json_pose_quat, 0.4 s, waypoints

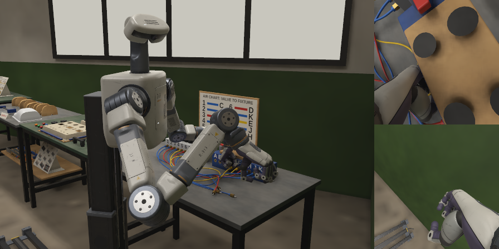R 497 -257 318, 0 0 -100, 100 0 0, 16, tips 17 25 106, 17 69 108, 6 44 74, -10 41 66, -22 40 60. L 375 638 31, 53 -26 -81, 73 -34 59, 0, tips 12 -37 105, 18 -59 108, 6 -45 63, -10 -43 56, -22 -41 51. Base. Camera 480 -1258 728, -19 96 -22, 98 20 0
{"right": {"position": [0.497, -0.257, 0.318], "rotation": [0.002, 0.708, 0.706, 0.000], "gripper": 0.016, "thumb": [0.017, 0.025, 0.106], "index": [0.017, 0.069, 0.108], "middle": [0.006, 0.044, 0.074], "ring": [-0.010, 0.041, 0.066], "little": [-0.022, 0.040, 0.060]}, "left": {"position": [0.375, 0.638, 0.031], "rotation": [0.262, 0.803, 0.509, 0.163], "gripper": 0.000, "thumb": [0.012, -0.037, 0.105], "index": [0.018, -0.059, 0.108], "middle": [0.006, -0.045, 0.063], "ring": [-0.010, -0.043, 0.056], "little": [-0.022, -0.041, 0.051]}, "base": [0.000, 0.000, 0.000]}

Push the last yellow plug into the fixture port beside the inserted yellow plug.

{"right": {"position": [0.500, -0.256, 0.317], "rotation": [0.001, 0.708, 0.706, -0.001], "middle": [0.006, 0.044, 0.075]}, "left": {"position": [0.381, 0.644, 0.034], "rotation": [0.371, 0.766, 0.476, 0.220], "thumb": [0.021, -0.062, 0.088], "index": [0.024, -0.032, 0.088], "little": [-0.021, -0.041, 0.051]}, "base": [0.000, 0.000, 0.001]}
